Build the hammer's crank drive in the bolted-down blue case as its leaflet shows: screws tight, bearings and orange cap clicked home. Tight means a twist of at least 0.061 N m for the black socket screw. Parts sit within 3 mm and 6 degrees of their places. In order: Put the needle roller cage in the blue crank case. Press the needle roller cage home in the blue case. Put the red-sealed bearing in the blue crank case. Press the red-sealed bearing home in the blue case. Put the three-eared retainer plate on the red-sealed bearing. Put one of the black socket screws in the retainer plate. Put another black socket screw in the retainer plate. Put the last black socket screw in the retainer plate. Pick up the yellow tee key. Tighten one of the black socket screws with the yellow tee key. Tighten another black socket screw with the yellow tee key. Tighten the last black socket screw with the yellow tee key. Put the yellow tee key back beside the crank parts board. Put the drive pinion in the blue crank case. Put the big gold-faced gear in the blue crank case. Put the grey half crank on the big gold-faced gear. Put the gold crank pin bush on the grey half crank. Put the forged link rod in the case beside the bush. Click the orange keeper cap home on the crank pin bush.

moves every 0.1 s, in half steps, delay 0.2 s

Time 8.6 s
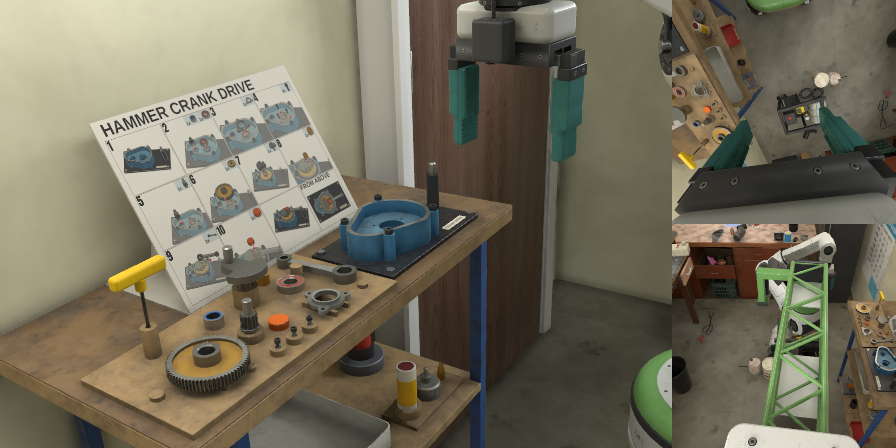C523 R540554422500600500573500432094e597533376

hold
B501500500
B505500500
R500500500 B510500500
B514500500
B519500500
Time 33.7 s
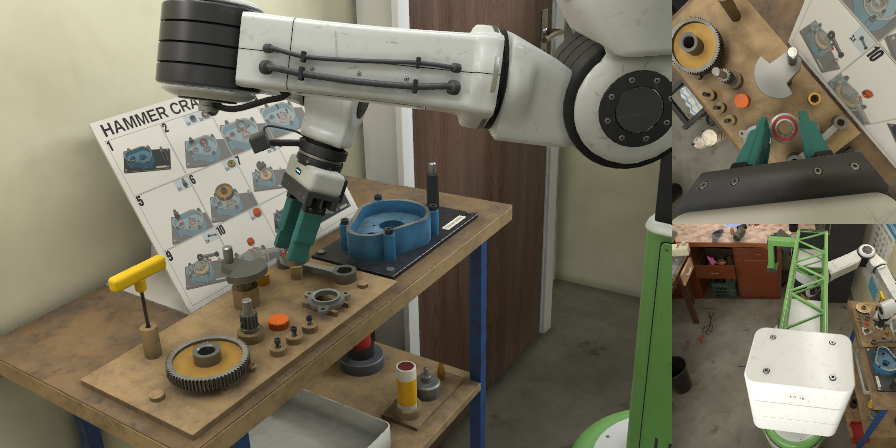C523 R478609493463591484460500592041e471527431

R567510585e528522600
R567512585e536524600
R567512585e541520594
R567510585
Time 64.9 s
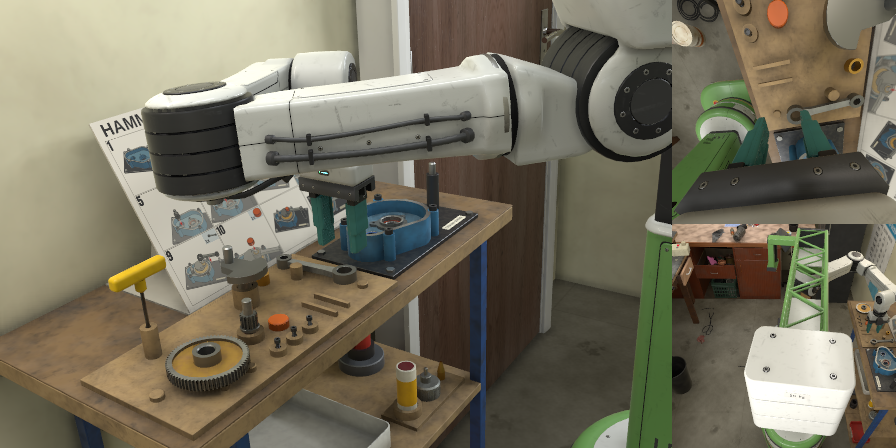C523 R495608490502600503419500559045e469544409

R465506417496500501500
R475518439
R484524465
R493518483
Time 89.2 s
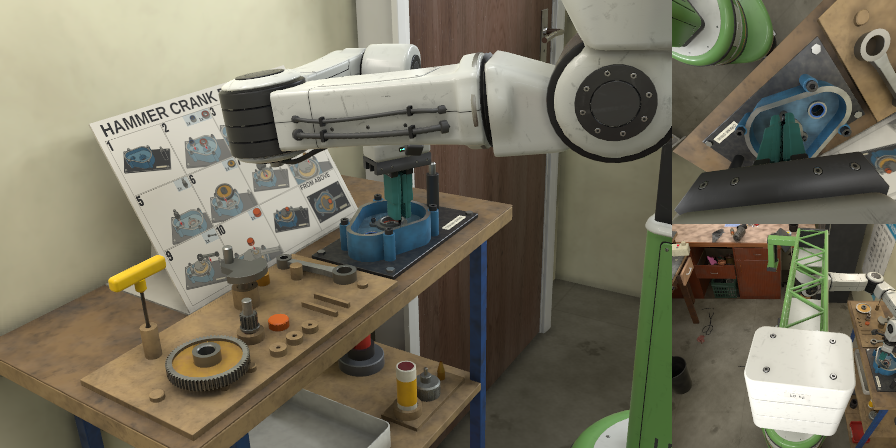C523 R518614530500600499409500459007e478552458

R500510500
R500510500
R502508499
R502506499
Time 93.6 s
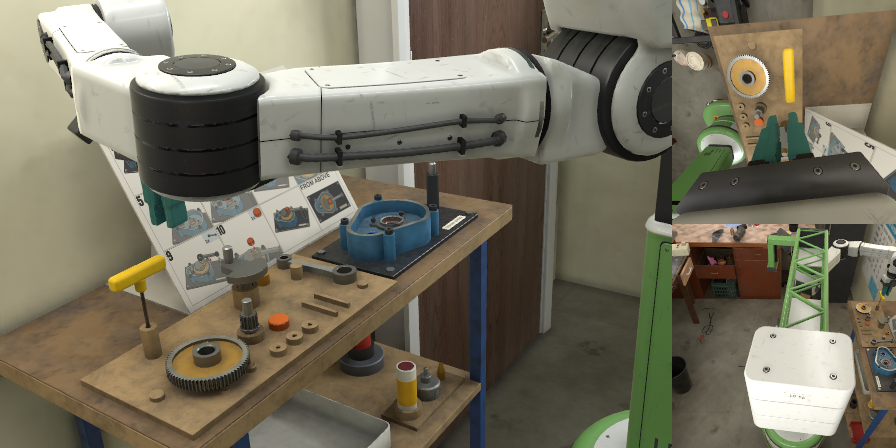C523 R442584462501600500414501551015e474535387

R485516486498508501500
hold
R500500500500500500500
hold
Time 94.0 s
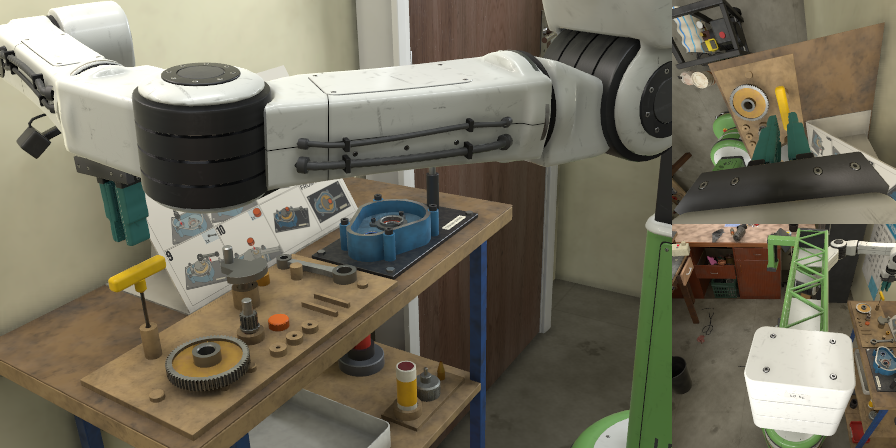C523 R434586455500600500421500561015e475536384

R501500502500500500517
R501510502500498500500
R501520502500496500500
R501526502
R501528502
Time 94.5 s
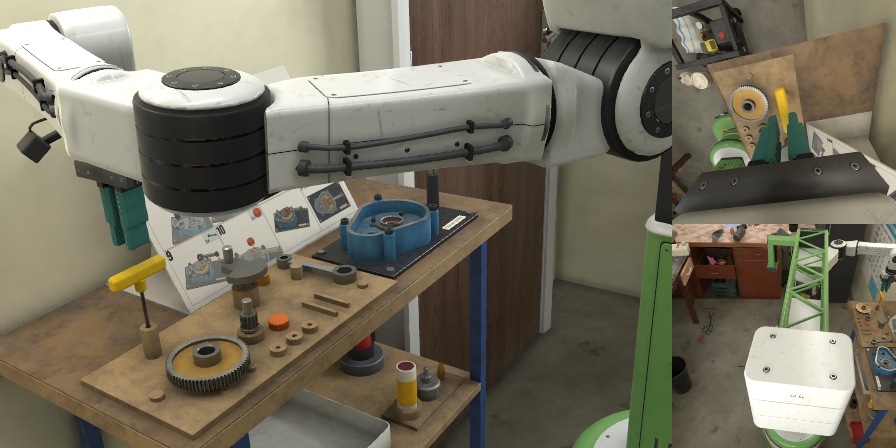C523 R434587455500600500420500560015e475537384

R500530500
R502530499
R502530499
R500530500e500508500
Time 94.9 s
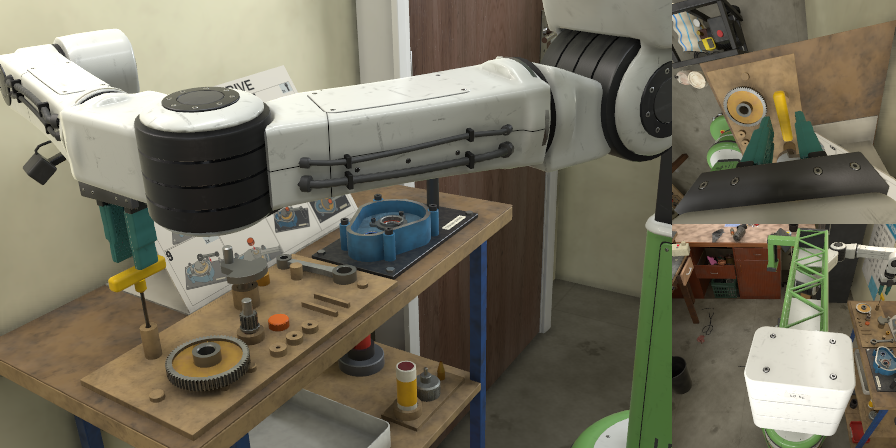C523 R434594455500600500420500559032e475540384

R500526500e500506500
R500518500
hold
R501502502
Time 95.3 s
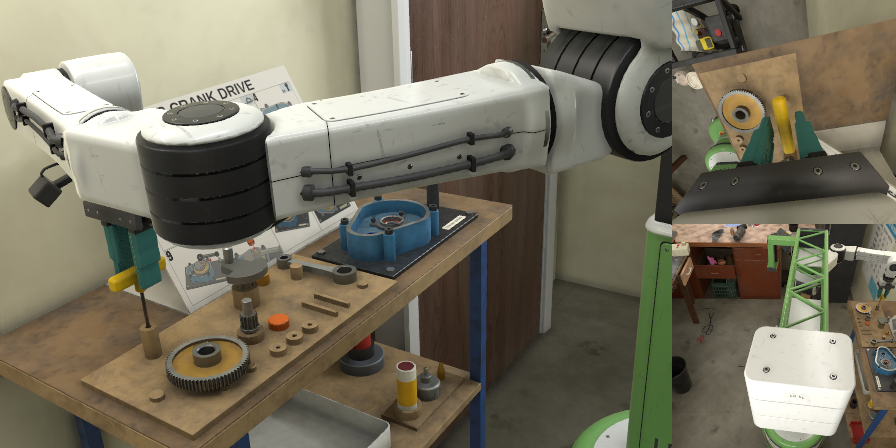C523 R434600455500600500420500559032e476543384

hold
hold
R500498500500500500468
hold
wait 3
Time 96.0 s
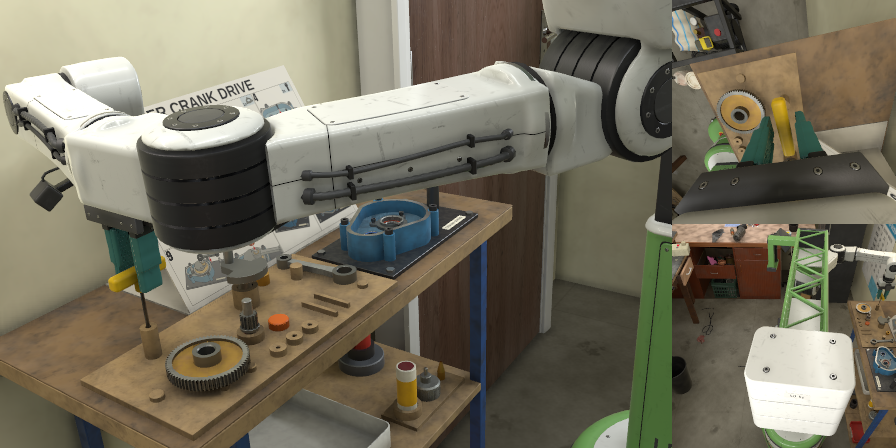C523 R434600455500600500420500559032e476544384

hold
hold
hold
hold
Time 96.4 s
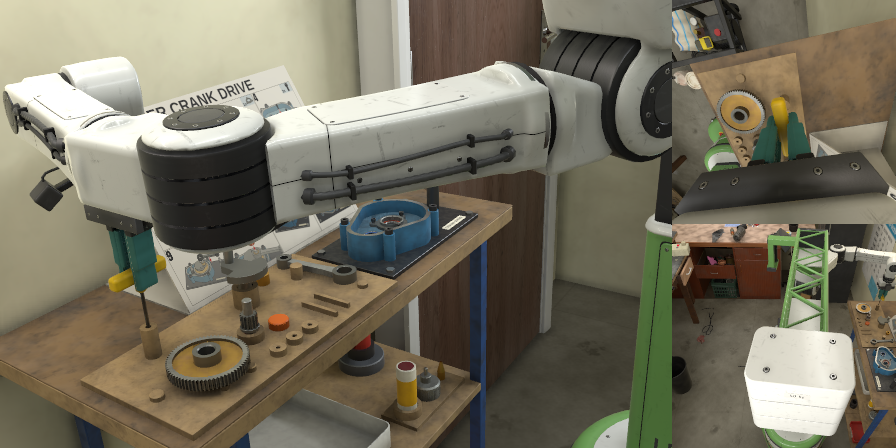C523 R434600455500600500420500559015e476544384

hold
R500482500
R500462500
R500438500
R505428504500494500500
R527434527500468500500e495460516
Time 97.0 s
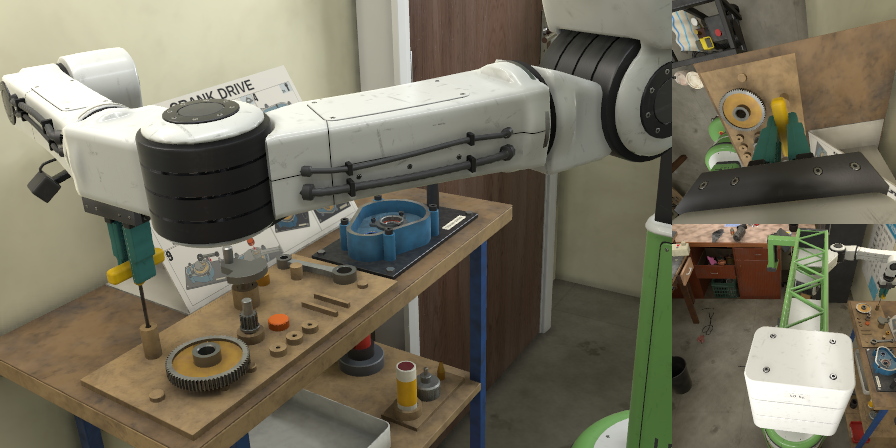C523 R434597455500600500420500559015e476542384

R550452552500440500500e492466526
R566472571500428500500e489480533
R574490578500426500500e486492542
R576500578499424498500e485496551
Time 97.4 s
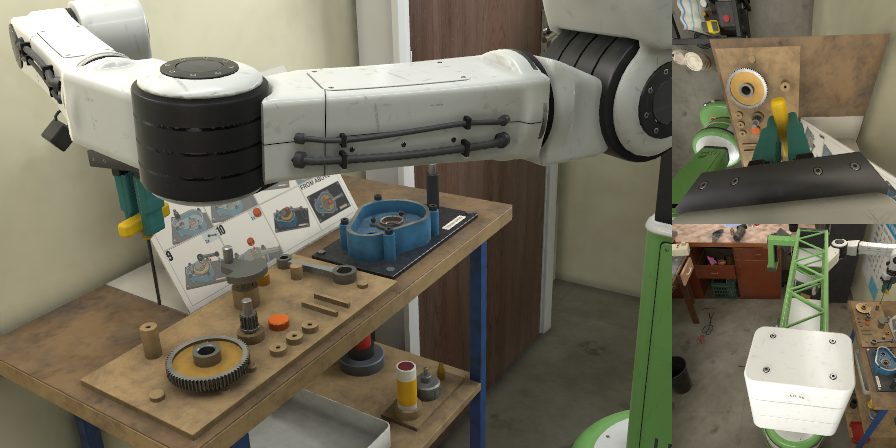C523 R440583461500600500408500539015e475534386

R576502578500424497500e486496555
R576502578502424499500e486498559
R578502580500424500500e487496564
R576500581500424500500e489494570
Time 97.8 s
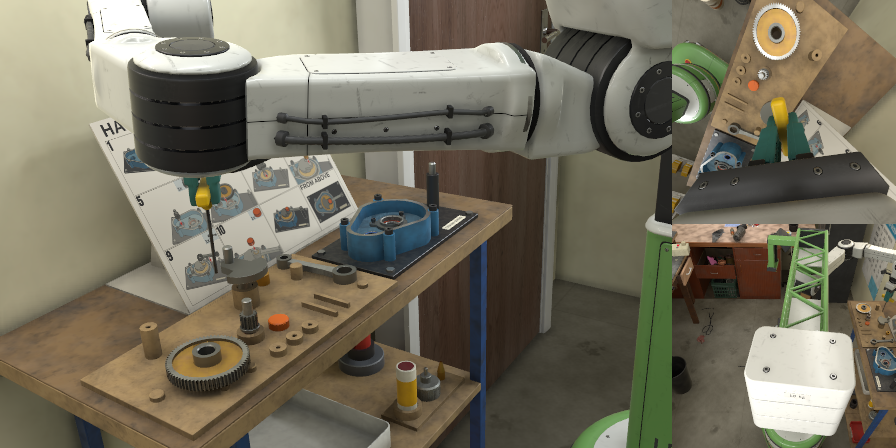C523 R456582477500600500401500485015e472533397

R575500579500424500500e492490575
R575502576502424499500e496490577
R576500578502426499500
R575500579500426500500
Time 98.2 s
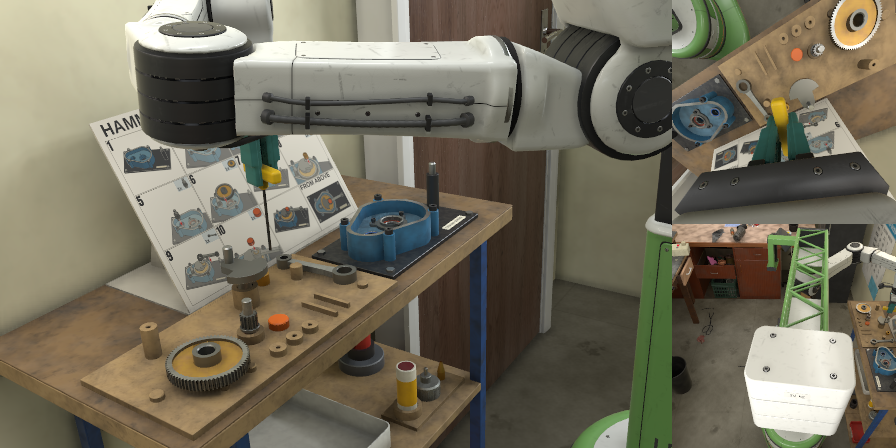C523 R472583494500600500425500434015e469531412

R575500579500424500500
R576502578500424500500e513486587
R576502578502424499500
R575500579501424502500
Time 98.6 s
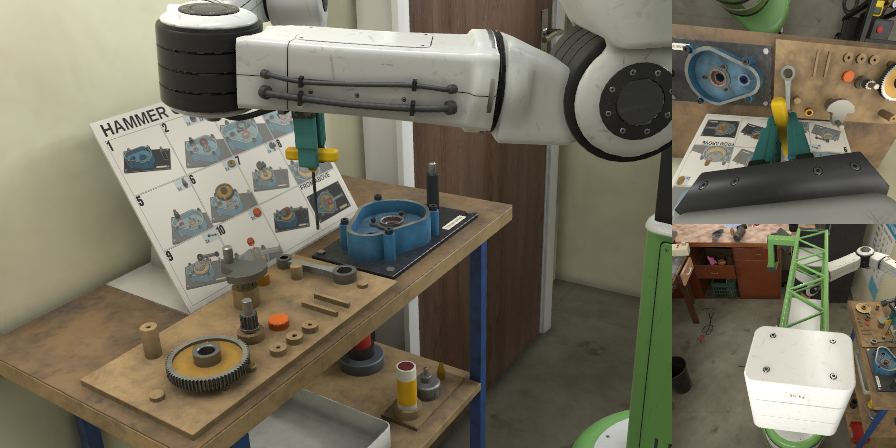C523 R489583511500600499471499404015e470530431

R575500579500424500500
R576502578502426499500e536492590
R574508575503426500500e539492585
R561520564501432502500e536500570
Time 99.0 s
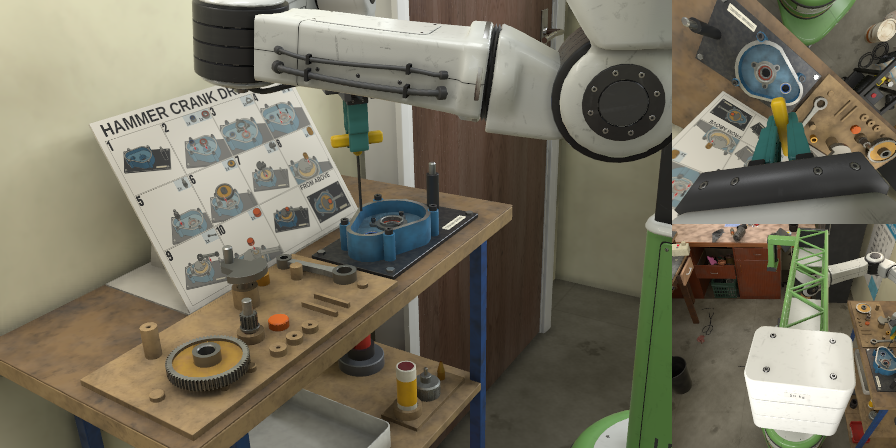C523 R503584526500600499520499402015e476528451

R545534549500444500500
R525532524502466499500
R509524509
R500512500
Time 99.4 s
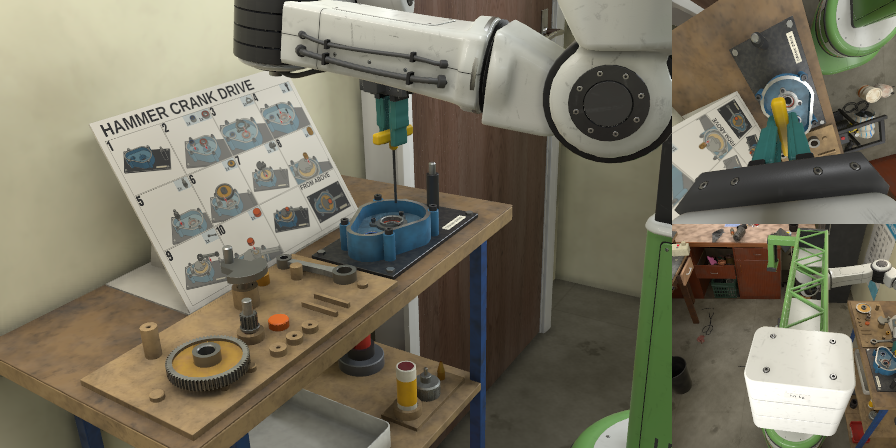C523 R519588542500600499569500428015e484528467

hold
hold
hold
R500502500
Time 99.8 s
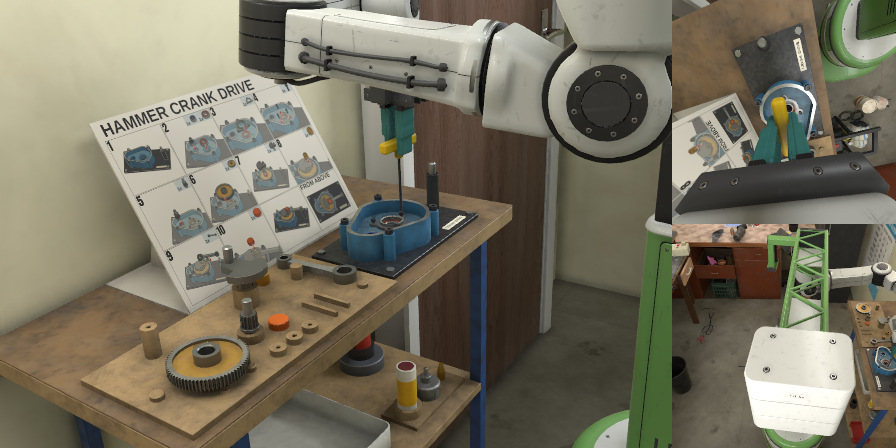C523 R520591543500600500573500431015e484530468

R500506500
R500508500
R500506500
hold
hold
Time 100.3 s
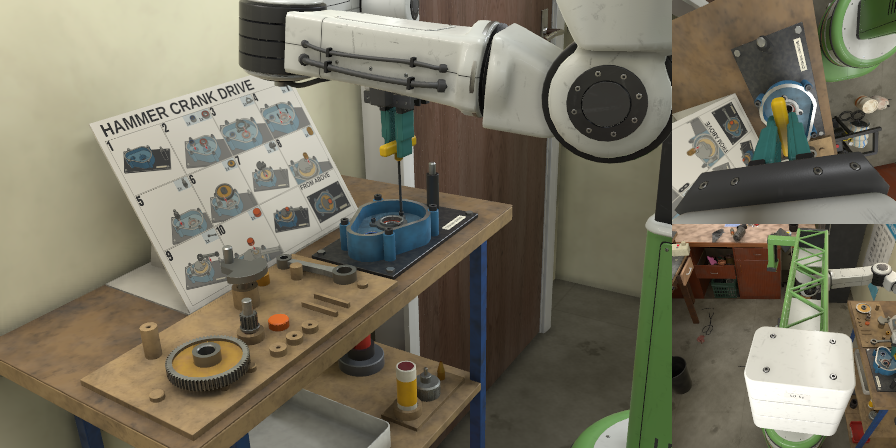C523 R520592543500600500573500431015e484531468

R500502500
hold
R500502500498506501500
R500502500500544500500
R500502500500586500500e499502498
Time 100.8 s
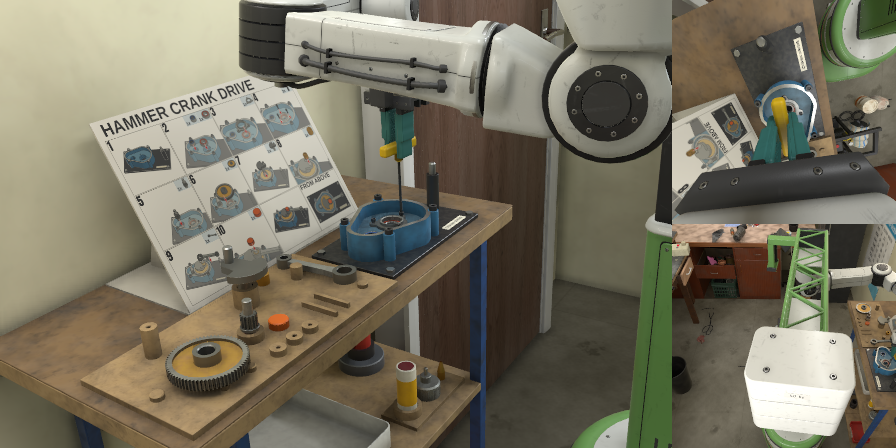C523 R520593543500600500572500431015e484531468

R500502500500604500500
R500502500500608500500
R499502498500610500500e499506498
R499502498500610500500
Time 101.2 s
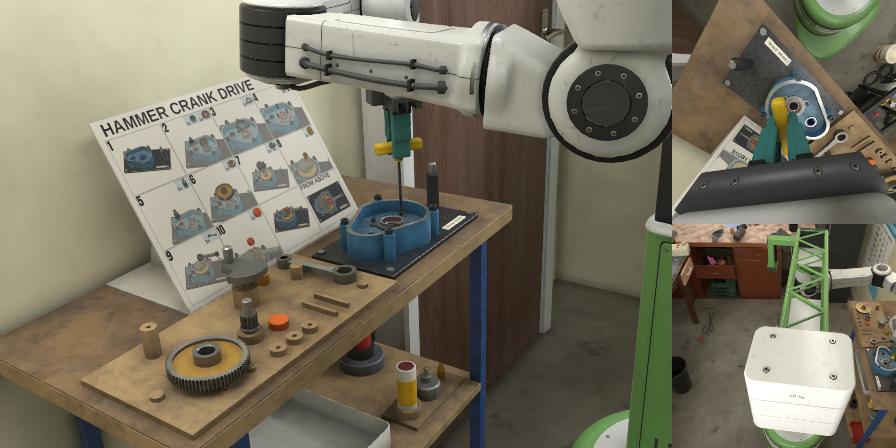C523 R520593543500600500520500402015e484532468

R500502500501608502500
R500502500501608502500e500502500
R500502500500610500500
R500502500498610501500
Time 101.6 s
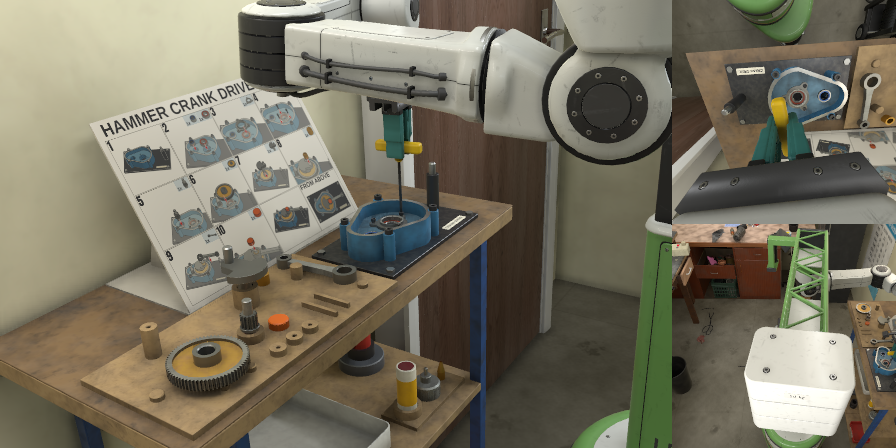C523 R520593542500600500443501418015e484534468

R500502500500608500500e500502500
R500502500500608500500
R500502500500610500500
R500502500501610502500e499502498
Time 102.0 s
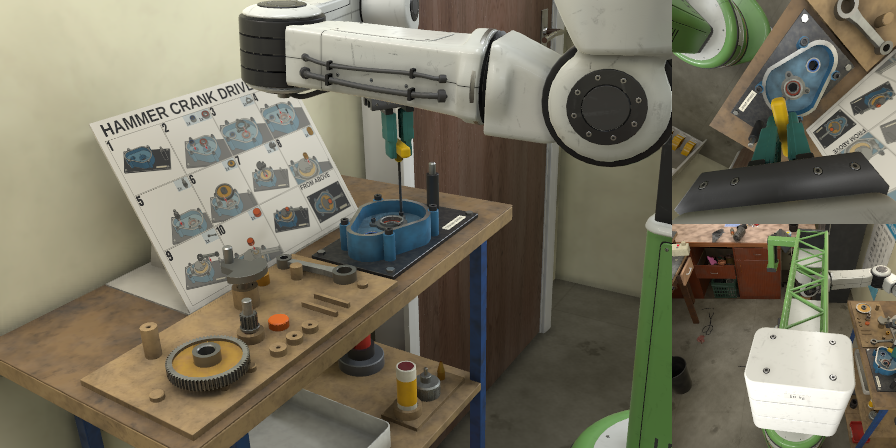C523 R520593543501600500401501485015e484534468

R500502500500608500500
R500502500500608500500
R500502500500608500500e499502498
R500502500500608500500
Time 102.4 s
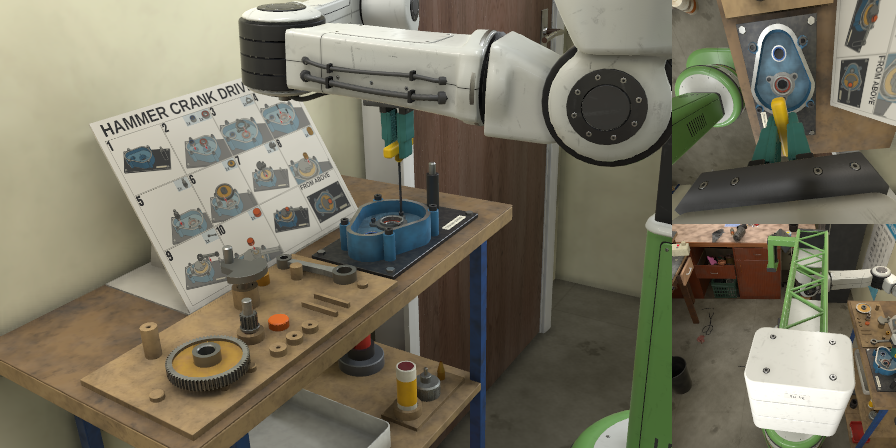C523 R520593543500600500421500561015e484535468

R500502500500608500500
R500502500500608500500e499502498
R500502500500608500500
R500502500500608500500
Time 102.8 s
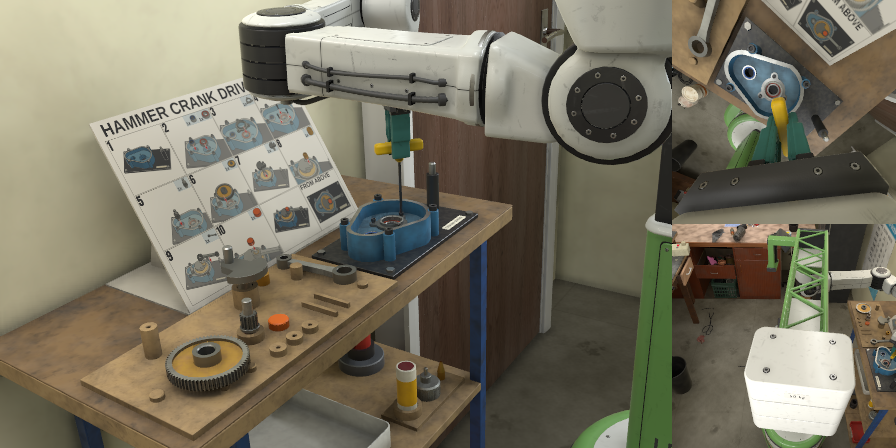C523 R520593543500600500489500599015e484536469

R500502500500608500500e500502500
R500502500500608500500
R500502500500610500500
R500502500500610500500e500506500
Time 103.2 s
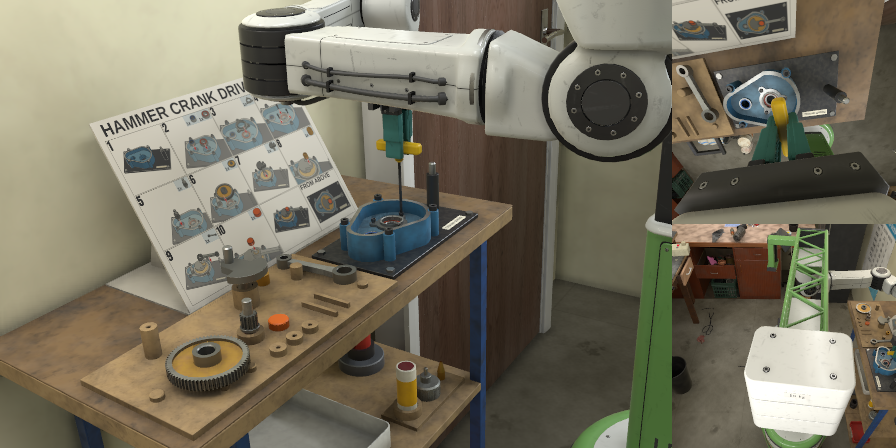C523 R520593543500600500564500577015e484536469

R499502498500608500500
R499502498500600500500e499502498
R500502500500562500500
R500502500500522500500
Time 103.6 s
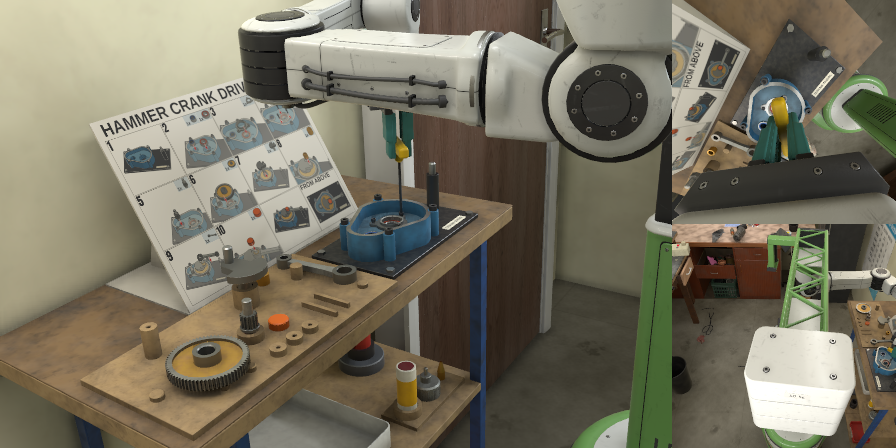C523 R520593543500600500600500507015e484537469

R500502500500504500500
hold
hold
R500494500
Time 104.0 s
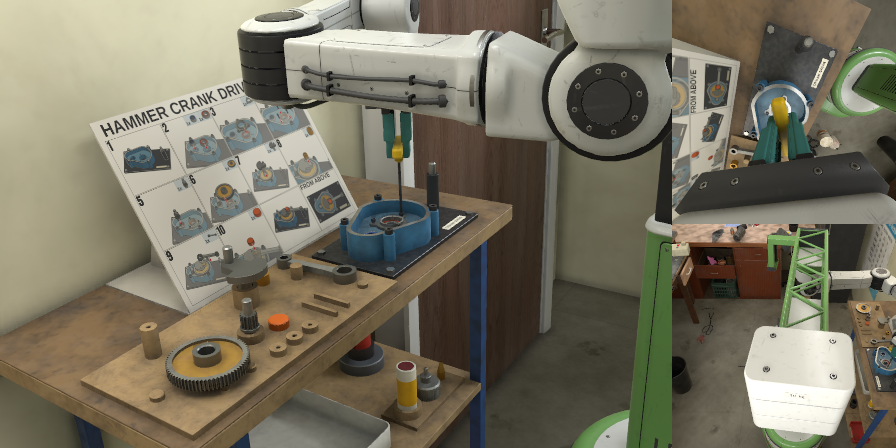C523 R520593543500600500599500487015e484538468

R500488500500492500500
R500488500498454501500e502490503
R500494500498412501500e502492503
R500500500500392500500e501496502
R500500500500390500500
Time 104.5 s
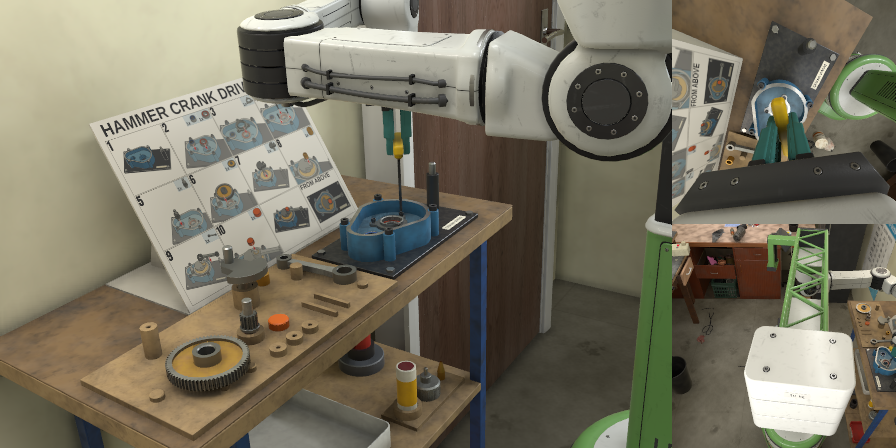C523 R520592543500600500600500494015e484537468

R500498500500390500500e501494502
R500498500500390500500
R500498500500390500500e500496500
R500500500500390500500
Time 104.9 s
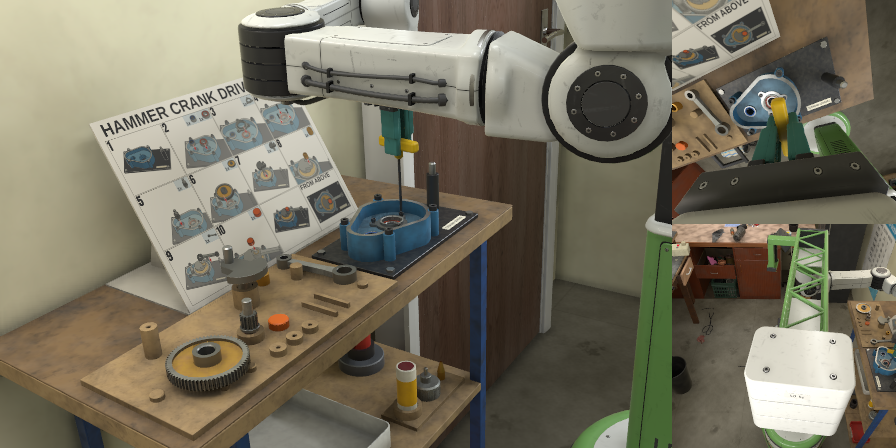C523 R520591543500600500568500574015e484536469

R500500500500390500500e501492502
R502500499500390500500
R502498499498390501500e501494502
R500500500498390501500
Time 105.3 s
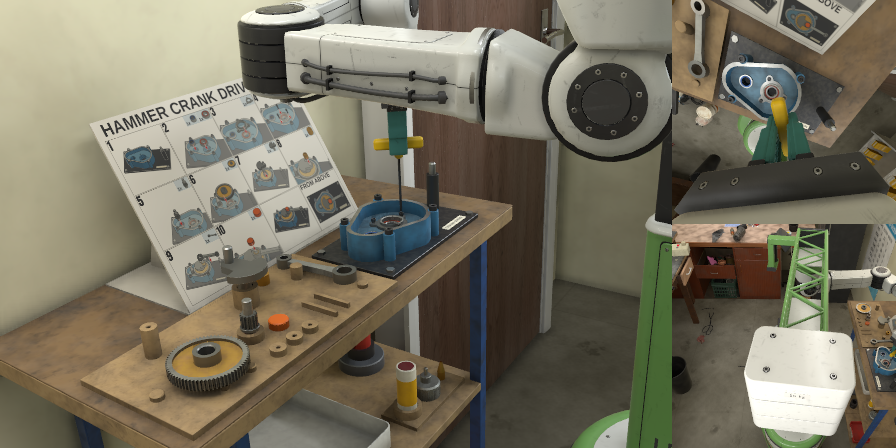C523 R520591543500600500492500600015e484535468

R500500500500388500500e501496502
R500500500500388500500
R500498500500390500500e499490496
R500498500500390500500
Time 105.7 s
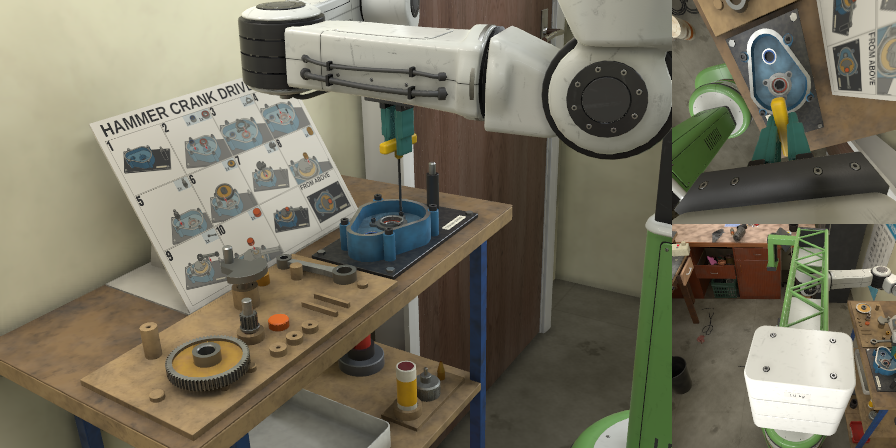C523 R520592543500600500422500562015e484534468

R500498500500390500500
R500500500500390500500e500492500
R500502500500390500500
R500500500500388500500e501492502
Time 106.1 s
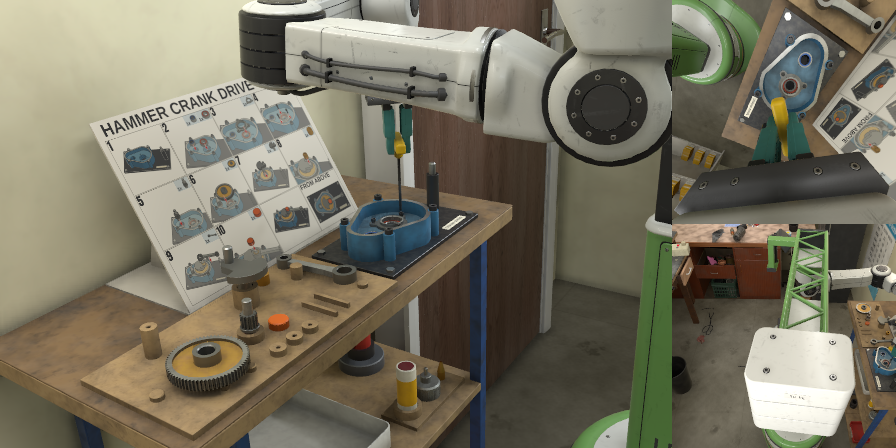C523 R520591543500600500401500485015e484533468

R500500500500388500500
R500498500500390500500e500488497
R500498500500390500500
R500498500500390500500
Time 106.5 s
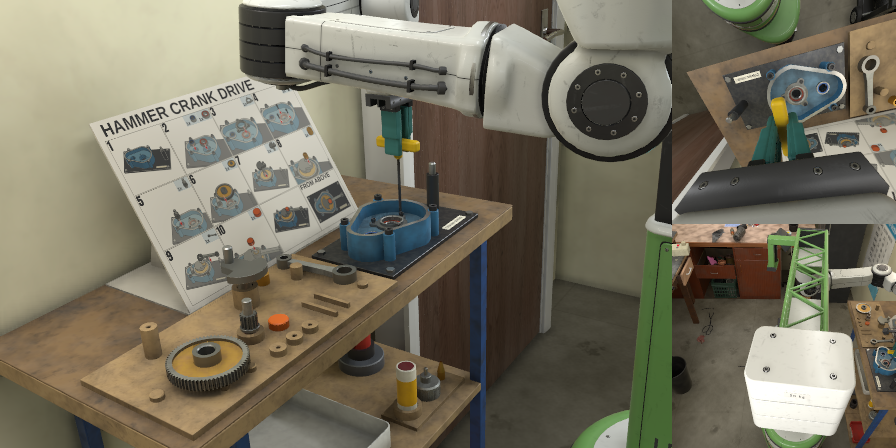C523 R520591543500600500444500417015e484532468

R500498500500390500500e501492502
R500500500500396500500
R501502502500434500500
R501508502
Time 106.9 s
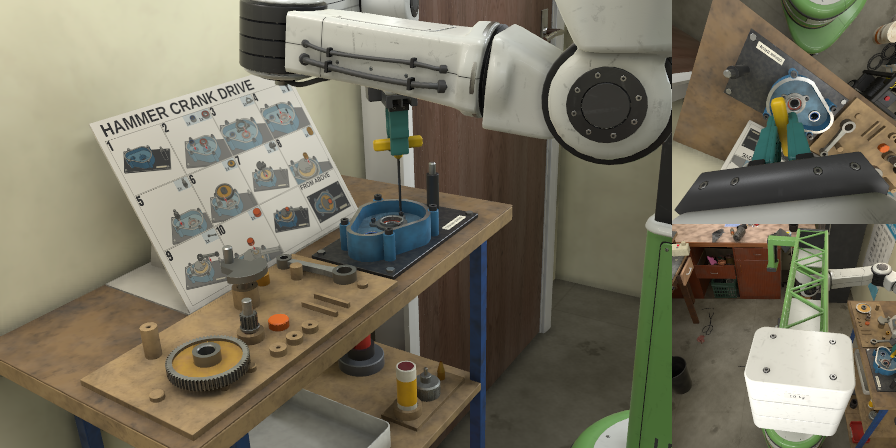C523 R520591543500600500523500403015e484530468

R500508500
R500506500501500502500
R500504500
hold
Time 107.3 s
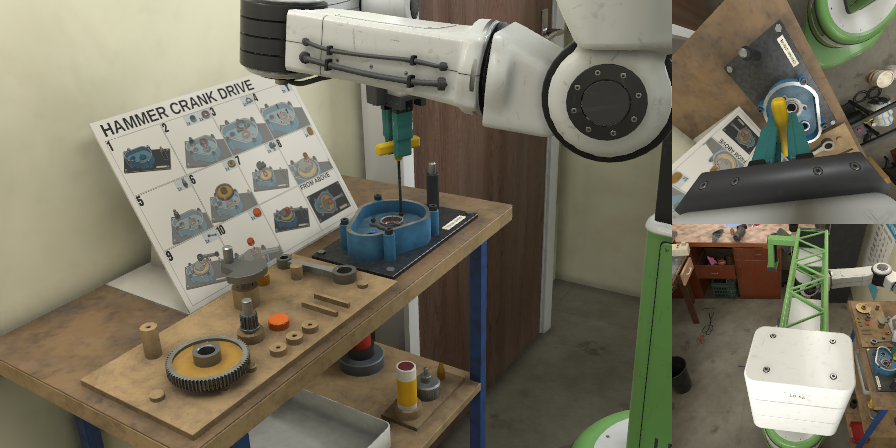C523 R520593543500600500550499413015e484531468

hold
R500502500500546500500e500502500
R500502500500592500500
R500502500500610500500e498506497
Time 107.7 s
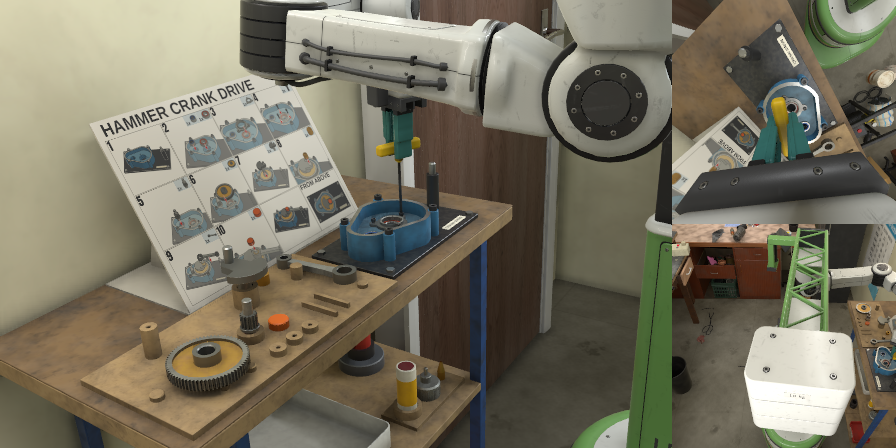C523 R520593543500600500547500412015e484531468

R500502500500612500500
R500502500500612500500e499504498
R500502500500612500500
R500502500500612500500
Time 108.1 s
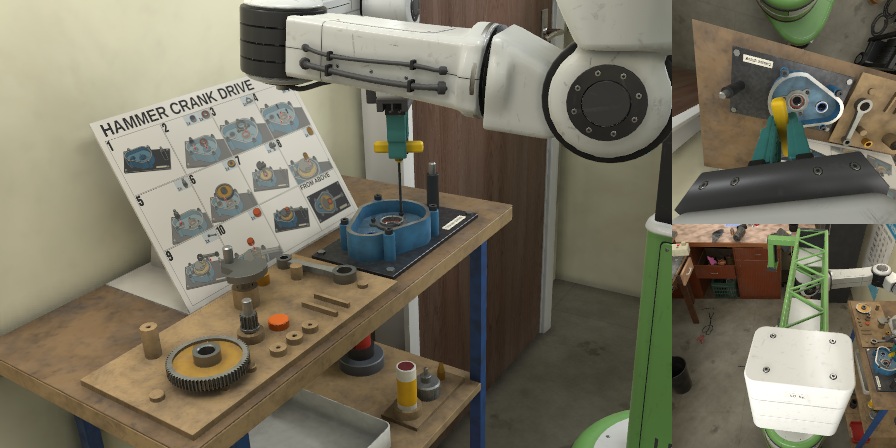C523 R520593543500600500469500405015e484532468

R500502500500612500500e498506497
R500502500500612500500
R500502500500612500500e499502498
R500502500500612500500
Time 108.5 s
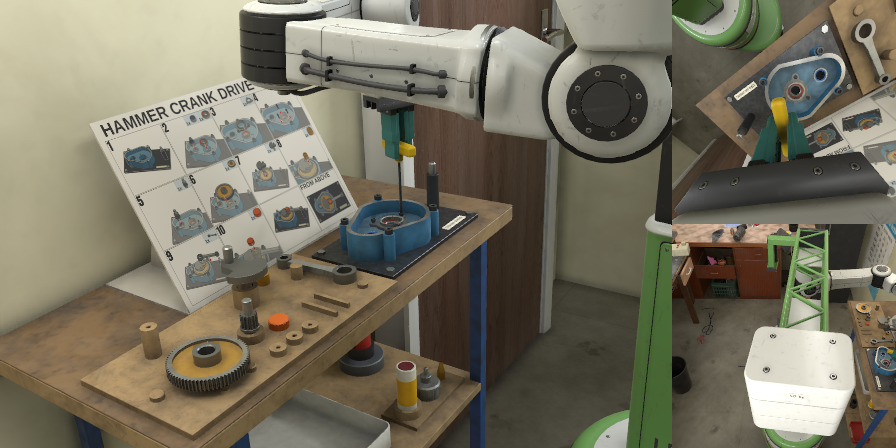C523 R520593543500600500409500458015e484533469

R500502500500612500500
R500502500502610499500e499504498
R500502500502610499500
R500502500501612502500
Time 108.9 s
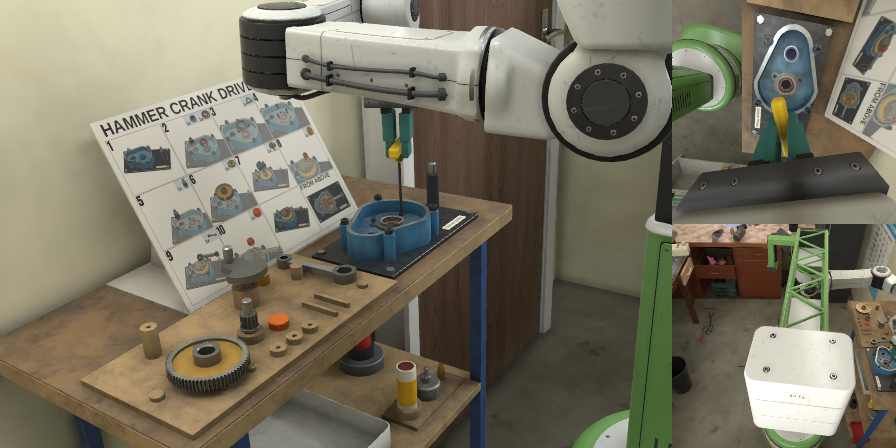C523 R520593543500600499408500539015e484535469

R500502500501612502500e499502498
R500502500500612500500
R500502500500610500500e500502500
R500502500500610500500
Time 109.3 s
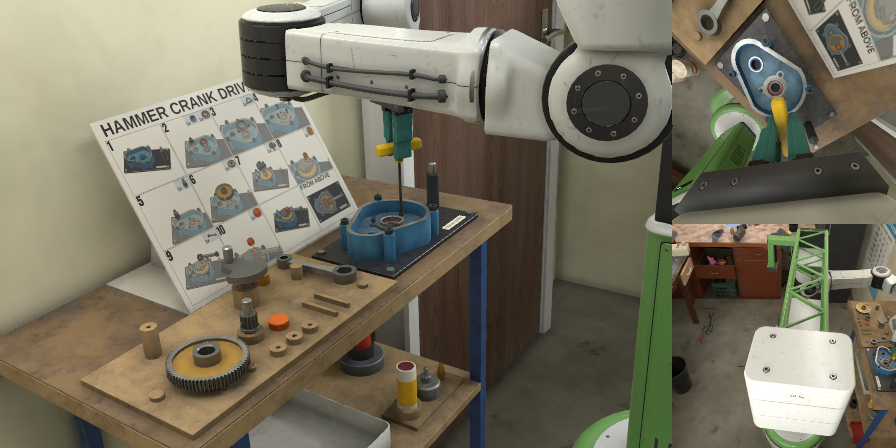C523 R520593543500600500466500594015e484535468

R500502500500612500500e500502500
R500502500500612500500
R500502500500610500500
R500502500500610500500e500502500
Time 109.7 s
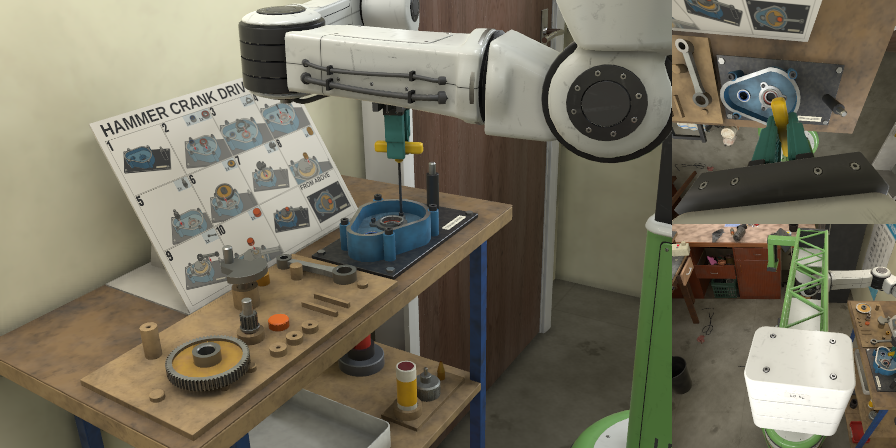C523 R520593543500600500546500589015e484536469

R500502500500610500500
R500502500500610500500e500502500
R500500500500604500500
R500494500500566500500
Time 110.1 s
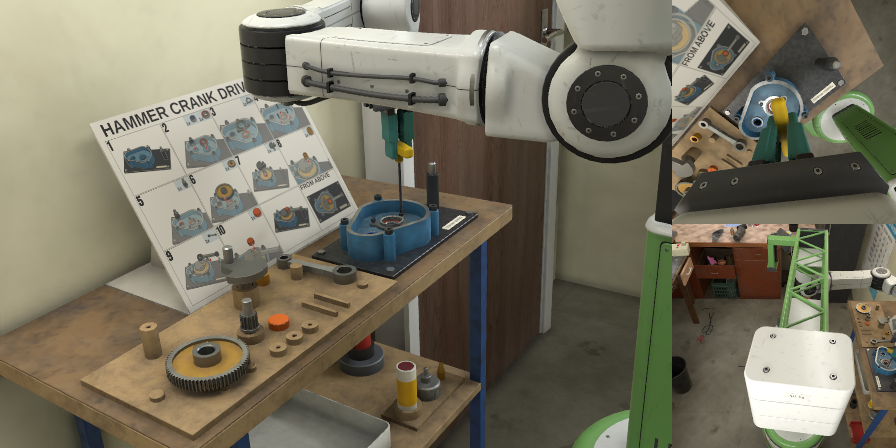C523 R520593543500600500596500527015e484537469

R500488500500516500500
R500488500500458500500e500490500
R500494500500412500500e501490502
R500500500500392500500
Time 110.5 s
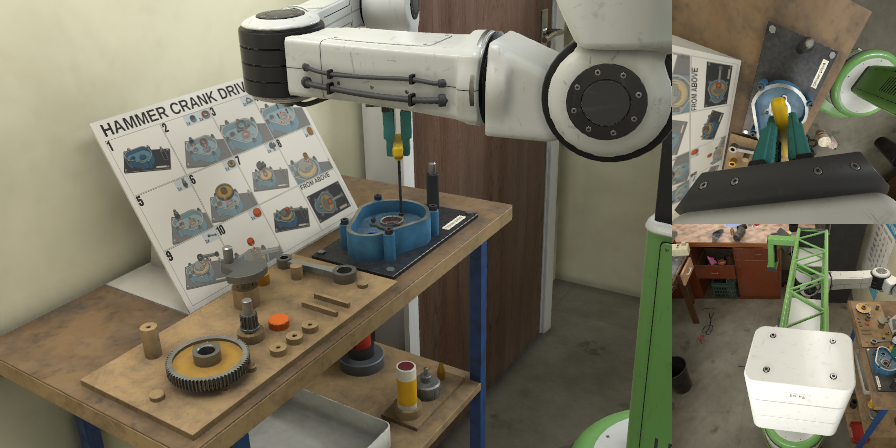C523 R520592543500600500600500494015e484537469

R500500500500390500500e501498502
R500498500500390500500
R500498500500390500500e501494502
R500500500500390500500
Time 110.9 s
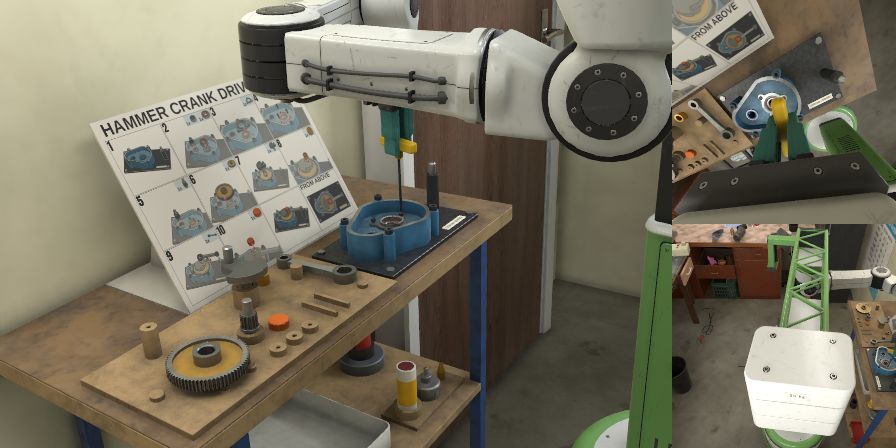C523 R520591543500600500575500566015e484536469

R500500500500390500500e501494502
R500500500498390501500
R500498500498390501500e501492502
R502500499500390500500
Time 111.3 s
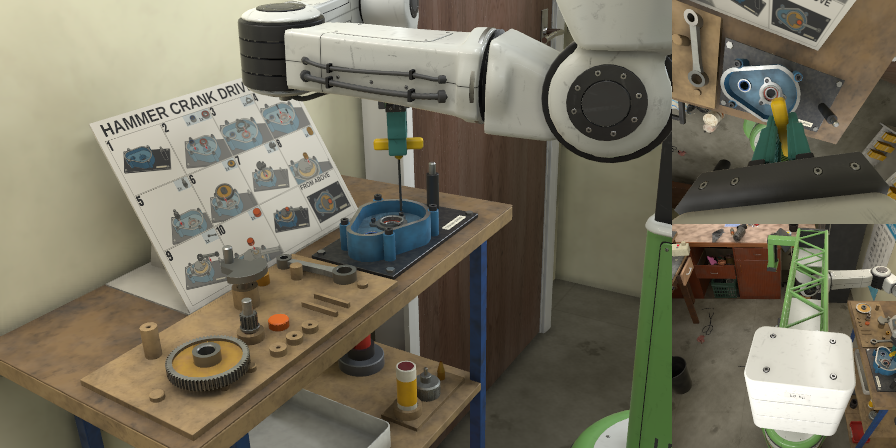C523 R520592543500600500503500600015e484535468

R502500499500390500500e500494500
R500500500500388500500
R500498500500388500500e500488497
R500500500500390500500
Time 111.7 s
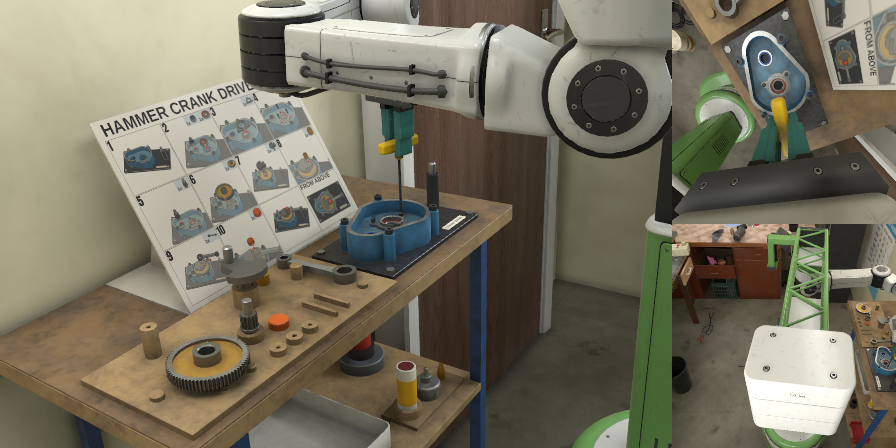C523 R520592543500600500429500570015e484534468

R500498500500390500500
R500498500500390500500e500492500
R500500500500390500500
R500498500500390500500e501494502
